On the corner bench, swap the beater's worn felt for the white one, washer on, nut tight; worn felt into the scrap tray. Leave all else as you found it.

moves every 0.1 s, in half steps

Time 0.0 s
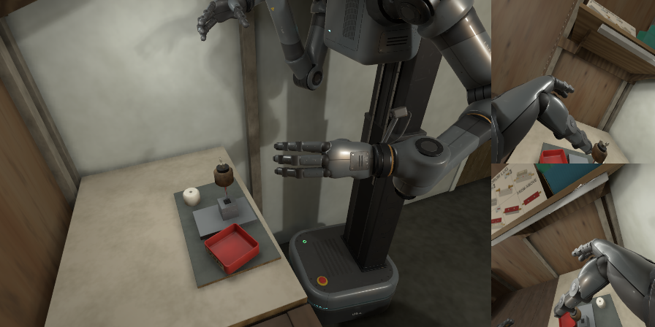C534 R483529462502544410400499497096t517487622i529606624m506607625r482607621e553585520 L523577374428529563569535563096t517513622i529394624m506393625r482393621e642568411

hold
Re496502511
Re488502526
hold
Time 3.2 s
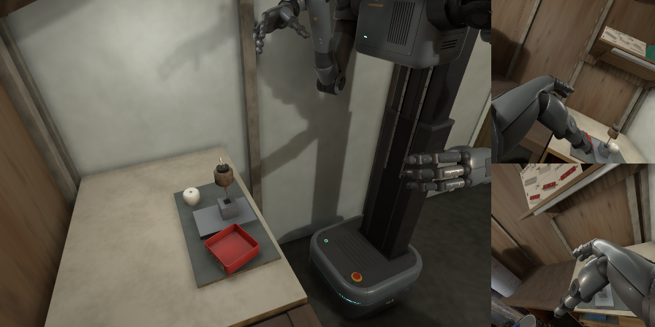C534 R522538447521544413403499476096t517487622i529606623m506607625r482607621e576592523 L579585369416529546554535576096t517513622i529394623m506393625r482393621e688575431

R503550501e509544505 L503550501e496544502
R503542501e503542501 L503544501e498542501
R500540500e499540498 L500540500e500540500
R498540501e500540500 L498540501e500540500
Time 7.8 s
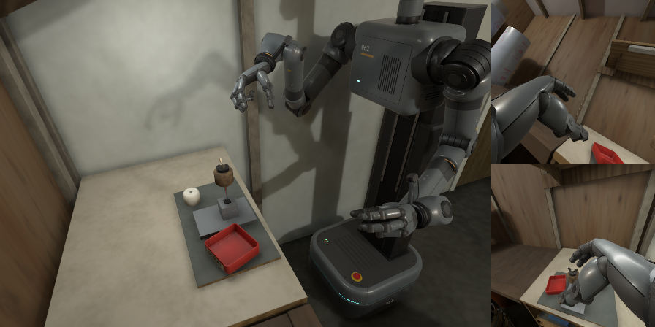C534 R500579438513575436407486465063t517506624i527584625m506585625r487540567e545614531 L556621371401510507512555583073t517497625i528407626m506406625r487460566e661626453

R413526451543490532500t500503500i500496500m500495500 L393456524508494525500t500505499i500497499m500499500r500500501e427520501
R413528451543490532500t500502500 L395452527511504522500t500497499i500503500m500503500r500500499e442518477
R412528452543492532500t500502500m500497500 L396454529512512516500t500516498i501494499m500493500r500500502e452516461
R417528454539492530500 L395470532519520506500e459514449
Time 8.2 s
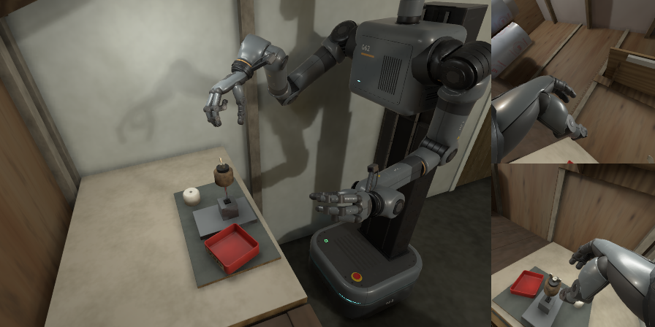C534 R480586429497593464415479452054t517511624i527581625m506581625r487540567e532599526 L533611376401492508504549587066t517492625i528409625m506410625r487460565e647630449

R428526458535492525500t500503500i500499500 L393492535525526492500e465512439
R444522468529494522500t500504499i500497499m500497499 L394504543524532481500m500498500
R460516478521496516500t500501500i500499500m500499500 L399506557521540479500
R476510487512496512500 L404504563518546473500
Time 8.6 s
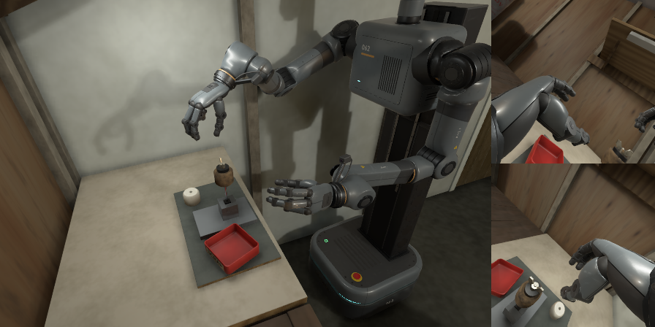C534 R466590423484598485420478444047t517515624i526579624m506579624r487540567e527588518 L510610387405498531529532590079t517501624i528406625m506405624r487459566e639632435

Rm500501500 L412502566514548466500
Rm500501500 L429502555509546460500
R502500499 L449506537506540457500
L471508514503528461500
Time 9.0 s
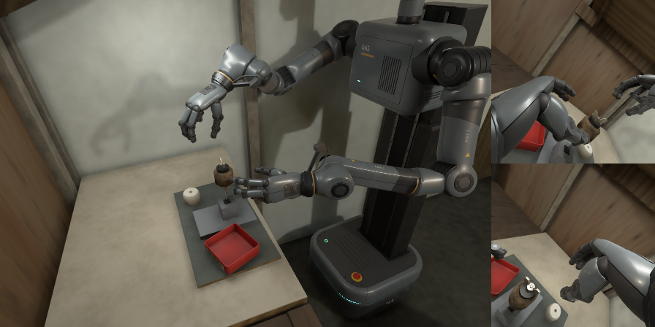C534 R464591423482597487421477442050t517513624i527580625m506580624r487540567e527587518 L494612400423518561564512576079t517501624i528406625m506405624r487459566e632625405

L487506500502516468500
L494502496500508478500
hold
hold
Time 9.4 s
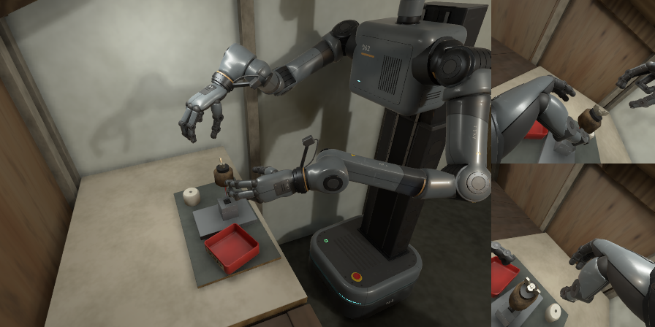C534 R464591423482597487422477442050t517513624i527580625m506580624r487540567e527587518 L492613401432529568571500571079t517501624i528406625m506405624r487459566e629618393

hold
R504500498 L498502501m500501500
R515508490 L487506513t500496500i500504500m500505500
R528516484 L472512529
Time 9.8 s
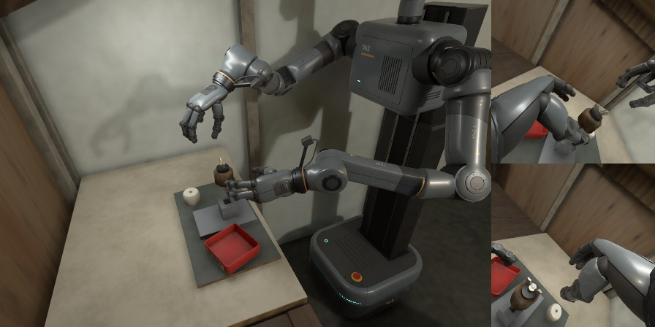C534 R465591422482597487421477442050t517513624i527580625m506580624r487540567e527588517 L492613401432529567570500571079t517501624i528406625m506406624r487459566e628619394

R537520480 L461518539t500496500i500504500m500505500
R539520476 L458518541t500496500m500502500
R532516480 L466516535t500488500i500506500m500506499r500500498
R524512486 L477510525t500498500i500501500m500501500r500501500
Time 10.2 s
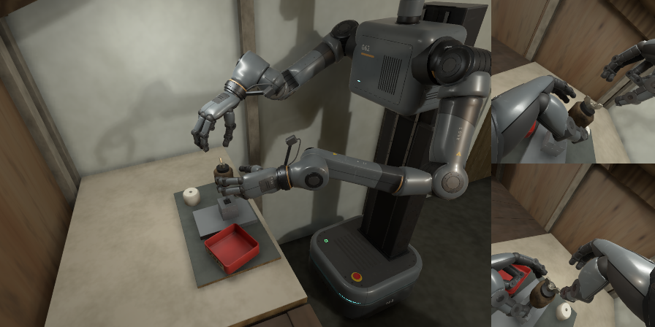C534 R473596417481597487422477442050t517513624i527580625m506580624r487540567e529591515 L483618410432529568571500571065t517493624i527411625m506412624r487459566e620622401

L488506512t500502500m500499500
R504500498 L496502504r500500501
hold
R500500500 L500498500500502500500
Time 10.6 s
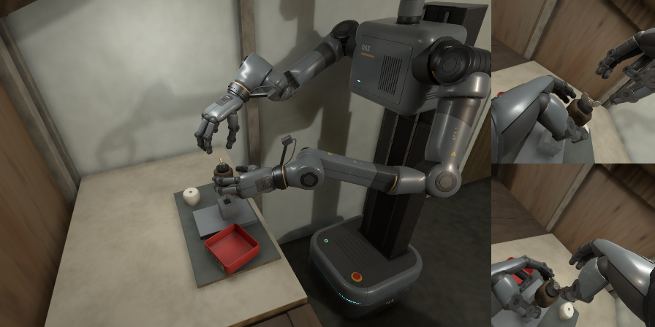C534 R475596416481597487422477442050t517513624i527580625m506580624r487540567e530592515 L481618412432529567570500571067t517495624i527411625m506411624r487460566e619622403

hold
hold
R499510498 L498504501t500498500i500502500m500503501
R496520497 L495506503t500496500i500504500m500505501
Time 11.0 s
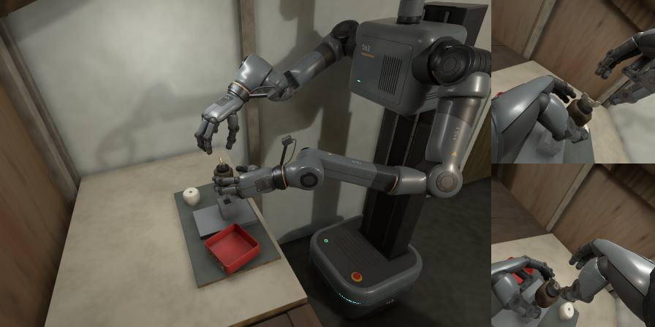C534 R475597416482597487422477442050t517513624i527580625m506580624r487540567e530592515 L481618412433529568571500570067t517495624i527411625m506412624r487460566e618622402

R495524498 L491506504i500504500m500505500
R495524498 L491506504t500496500i500504500m500505500
R496524497 L491506504t500496500i500505500m500505500
R496524497 L493506504m500505500
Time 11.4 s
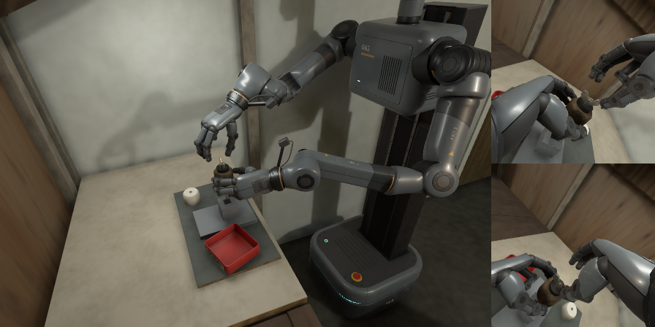C534 R474602416482597487422477442050t517513624i527580625m506580624r487540567e531594515 L479620412433529568571500570057t517491624i527416625m506417625r487460566e617622404

R496524497 L492506502t499496500i500505500m500505500
R496520497499500498500 L492506502t499496500i500505500m500505500
R499510498 L495504503t500501500i500505500m500501500
R500504500 Lt500499500i500501500m500501500
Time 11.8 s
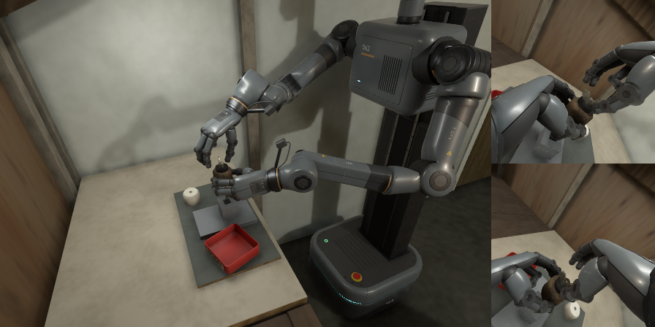C534 R473607415482597487421478442050t517513624i527580625m506580624r487540567e532595515 L478621413433529568571500570050t517488624i526421625m506422625r487460566e615622404

Lt500492499i500502500m500504499r500500499
Lt500484498i500505499m500507498r500500497
Lt500481498i499508499m500509498
Lm500509498r500500497
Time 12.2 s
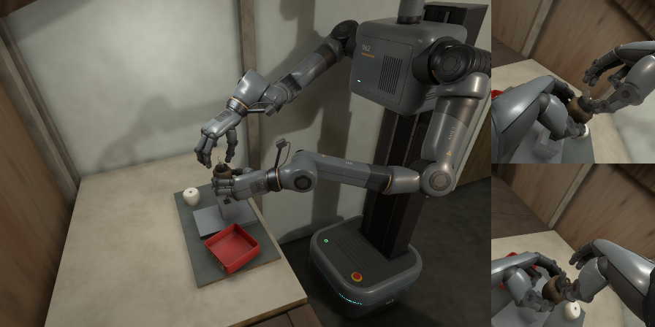C534 R473607415482597487421478442050t517513624i527580625m506580624r487540567e532595515 L478621413433529568571500570045t517485624i526423625m506423624r487460564e615622404

Lt501481497i499510498m500511497r500500497
Lr500500497
Lr500500497
Li499508499m500510498r500500497
R494500501
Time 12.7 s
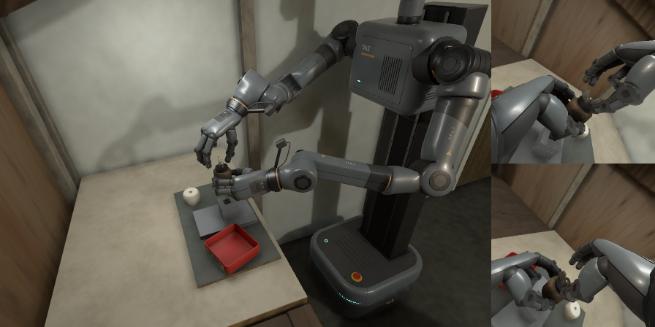C534 R473607415482597487421478442050t517513624i527580625m506580624r487540567e532595515 L477621413433529568571500570041t517483623i526425624m506425624r487460560e615622404

R482500504 Lt500484497r500499498
R474498506 L500502500500498500500
R476498505
R476500501 Lr500499499
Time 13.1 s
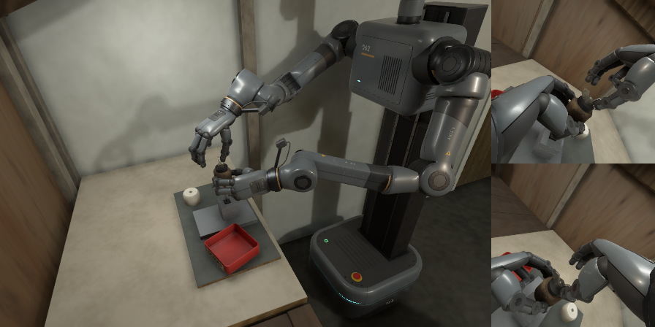C534 R470607416482598486421478442050t517513624i527580625m506580624r487540567e531594515 L477621413432529568571500571040t517483623i526425624m506426624r487459558e615622405

R472500494
R471500481t498502499
R472500467t498503499e494466470
R489502454t499504499e491458469
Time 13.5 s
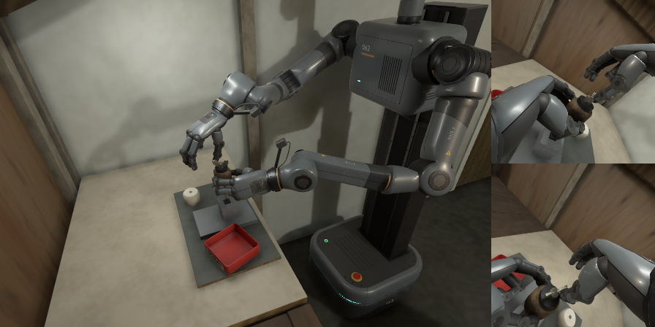C534 R463607413483598487421478442052t516511623i527580625m506580624r487540567e530589511 L478621413432529567571500571040t517482623i526425624m506426624r487458557e615622405

R517500445t500505500e492460470
R544500458t501504500e495480489
R564500489e498512514
R557502525t503500500e496530538
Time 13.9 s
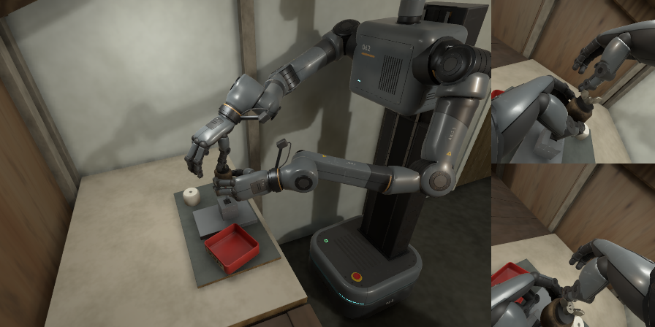C534 R471606405482597487422478442046t515517623i527580625m506580624r487540567e529585509 L478621413432529567570500571040t517483623i526426624m506426624r487458557e616622405

R532502556500502500500
R498502563t502497500
R464500554t500496500 L497502499
R442500527
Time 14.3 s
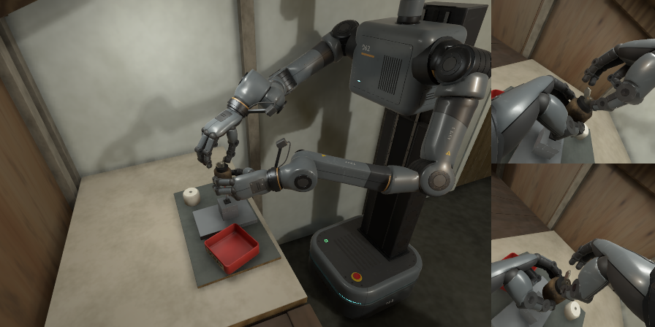C534 R472606416482597486421477443047t520516623i527580625m506580624r487540567e527590519 L478621413432529567571500571040t517483623i526426624m506426624r487458557e615622405

R435500490t498497501
R451500460t497499501
R482500437
R519500439t499503500
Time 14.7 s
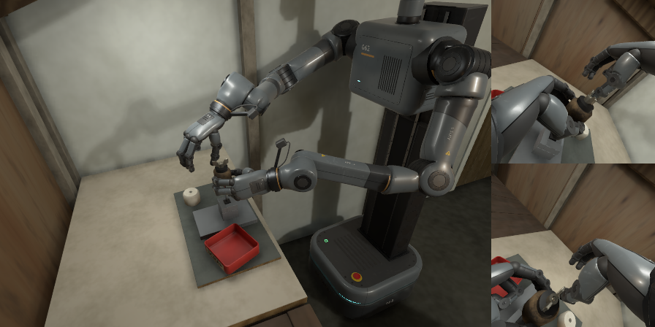C534 R462607410482598487421478443053t516510624i527580625m506580624r487540567e528584510 L477621413432529567571500571040t517482623i526426624m506426624r487458557e615622405

R550498457t500504500
R563498491t502504500
R559500529e497532544
R530504556t503499500e490528561
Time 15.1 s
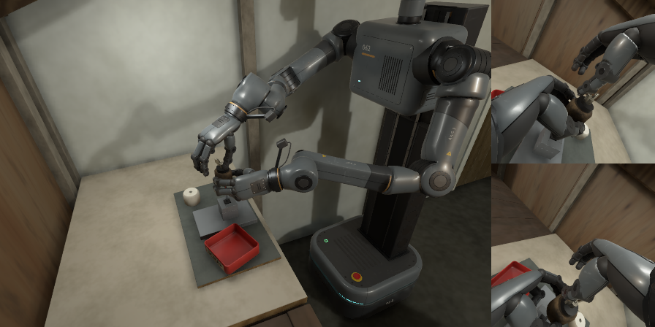C534 R474606407482597487421477443047t516516624i527580625m506580624r487540567e529587511 L478621413432529567571500571040t517483623i526426624m506426624r487458557e616622405

R494502565
R463502552t500497499
R441500525
R438500488
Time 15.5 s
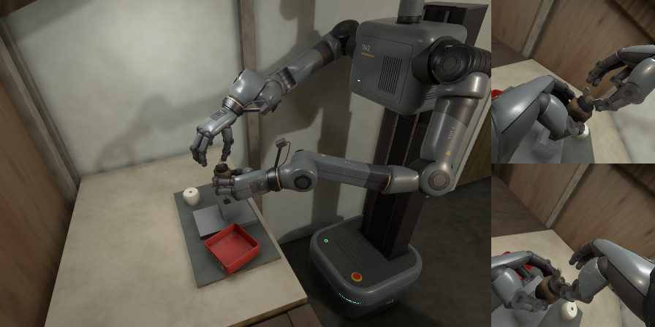C534 R468606417482597487421478443050t519513623i527580625m506580624r487540567e527588519 L477621413432529567571500571040t517483623i526426624m506426624r487458557e615622405

R453500454t498500500
R487500437t498502500
R523498439
R550498462t500503500
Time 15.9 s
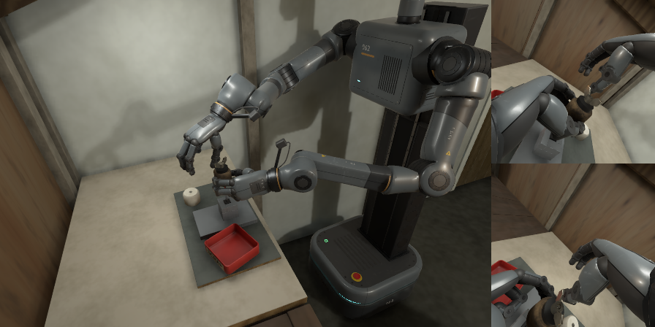C534 R464606406482598487421478443052t514511623i527580625m506580624r487540567e528583508 L478621412432529567570500571040t517482623i526426624m506426624r487458557e616622405

R564498495t502503501
R557502530t503501501
R529504559e491530563
R492502564t501498500
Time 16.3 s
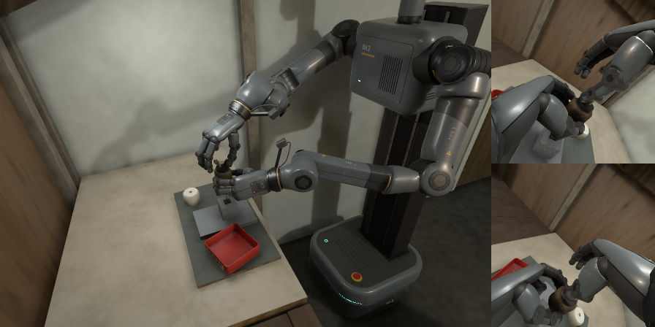C534 R475606409482597486421477443048t517516624i527580625m506580624r487540567e528589515 L478621413432529567571500571040t517483623i526426624m506426624r487458557e615622405

R459500552t500498500
R441500520t499498500
R437500485t498498500
R457500454
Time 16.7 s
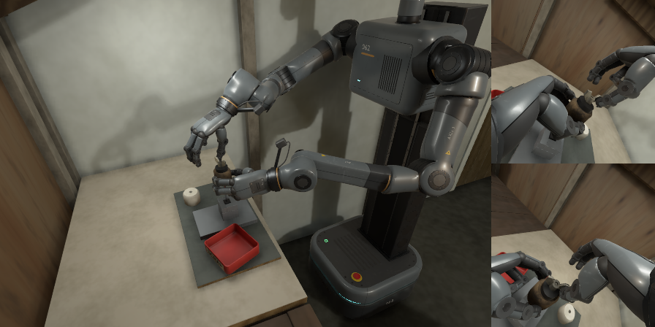C534 R465606416482598487421478443052t518511624i527580625m506580624r487540567e527586517 L477621413432529567571500571040t517483623i526426624m506426624r487458557e615622405

R489500436
R524498441t500503500
R553498463
R564500498t502503500
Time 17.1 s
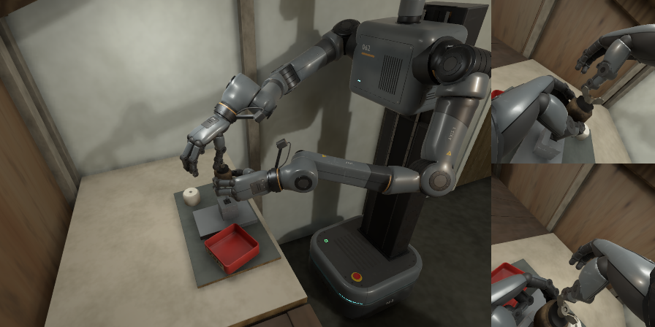C534 R468606404482597487421478443049t515514624i527580625m506580624r487540567e529583507 L478621413432529567570500571040t517483623i526426624m506426624r487458557e616622405

R555502535e494534547
R525502559
R488502566t501498499
R459502547t500497499
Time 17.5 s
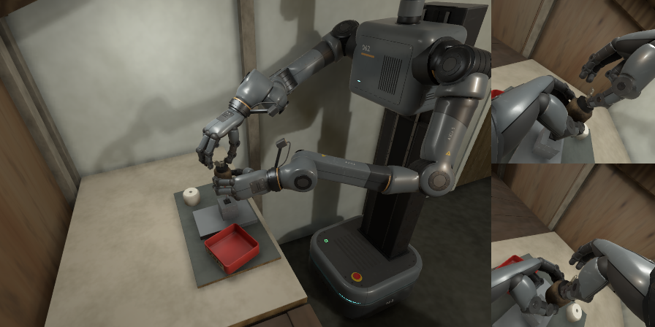C534 R474606414482597486421477443047t518516624i527580625m506580624r487540567e528590518 L477621413432529567571500571040t517483623i526426624m506426624r487458557e615622405

R438500519
R440498483t498497500
R458500452t497500500
R493500436
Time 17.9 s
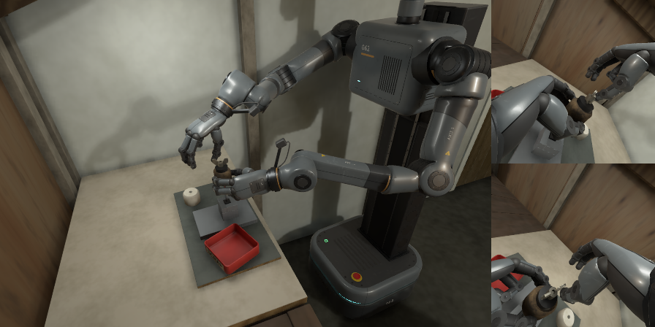C534 R463606414482598487421478443051t518512623i527580625m506580624r487540567e527585513 L477621413432529567571500571040t517483623i526426624m506426624r487458557e615622405

R529500441t500501501
R555500466
R563500502
R548500534t500501500
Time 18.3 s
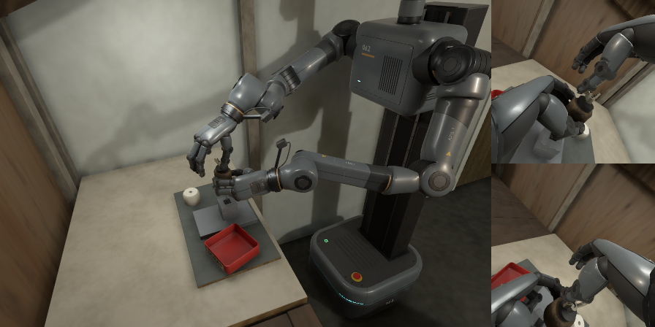C534 R472606405482597487421477443050t517513624i527580625m506580624r487540567e529586509 L478621413432529567571500571040t517483623i526426624m506426624r487458557e615622405

R518500558
R491500558
R470500539
R466500517
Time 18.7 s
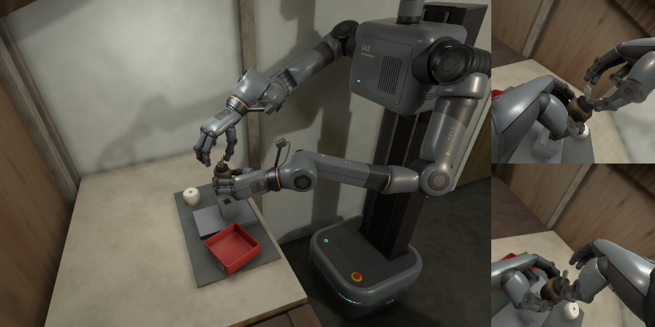C534 R472606416482597486421477443050t517514624i527580625m506580624r487540567e528590518 L477621413432529567571500571040t517483623i526426624m506426624r487458557e615622405

R472500503
R491502495504500496500
R517506494511500486500
R530508494514500479500
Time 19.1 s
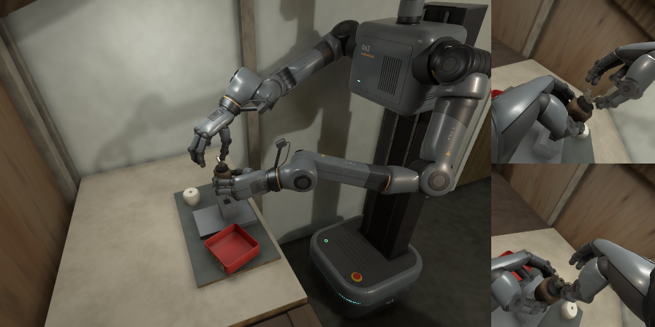C534 R470606416487599490420484442049t517514624i527580625m506580624r487540567e528588516 L477621413432529567571500571040t517483623i526426624m506426624r487458557e615622405

R532506493514498479500
R522506496511500486500
R511504499506500495500
hold
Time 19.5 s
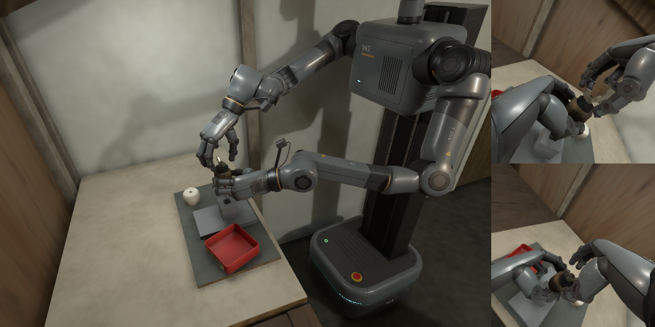C534 R476608415497600498419497441049t517514624i527580625m506580624r487540567e528586512 L477621413432529567571500571040t517483623i526426624m506426624r487458557e615622405

hold
hold
hold
R497502499499504498500t500503500i500497500m500497500
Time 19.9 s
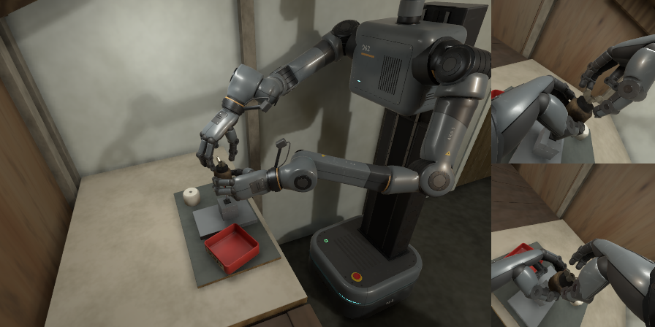C534 R476608415497600498419497441049t517514624i527579625m506580624r487540567e528586512 L477621413432529567571500571040t517483623i526426624m506426624r487458557e615622405

R497506499499506498500t500505500i500495500m500495500
R497504499500504500500i500495500m500495500
Rt500504500i499495500m500495500
Rt500504500i499494500m500495500
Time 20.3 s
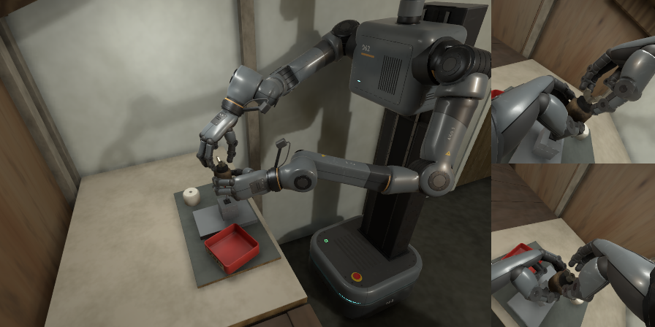C534 R475608415497600498418497443038t517519624i526573625m506574624r487540567e528586511 L477621413432529567571500571040t517483623i526426624m506426624r487458557e615622405

Rt500504500i499494500m500495500
Rt500504500i499494500m500495500
Rt500504500i499494500m500495500
Rt500505500i499494500m500495500
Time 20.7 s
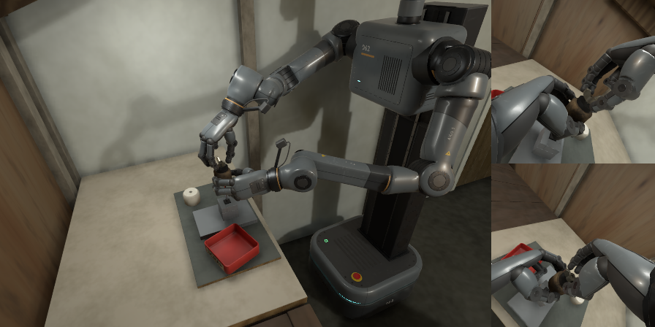C534 R475608415497600498418497443026t517524624i525565625m506567624r487540567e528586511 L477621413432529567571500571040t517483623i526426624m506426624r487458557e615622405

Rt500505500i499494500m500495500
Rt500505500i499494500m500495500
Rt500505500i499494500m500495500
Rt500505500i499494500m500495500
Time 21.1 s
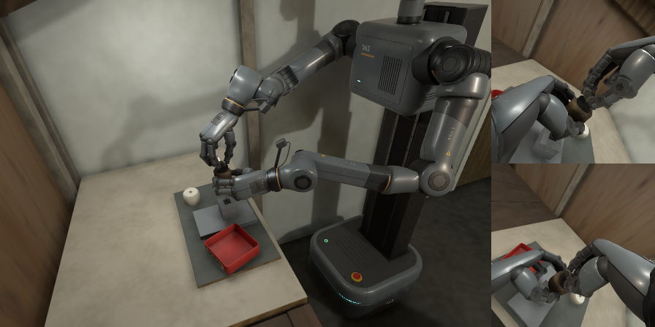C534 R475608415497600498418497443014t517529624i524558625m506561625r487540567e528586511 L477621413432529567571500571040t517483623i526426624m506426624r487458557e615622405

Rt500505500i499493500m500495500
Rt500501500i499494499m500495500
Ri500498499m500495500
Rm500495500
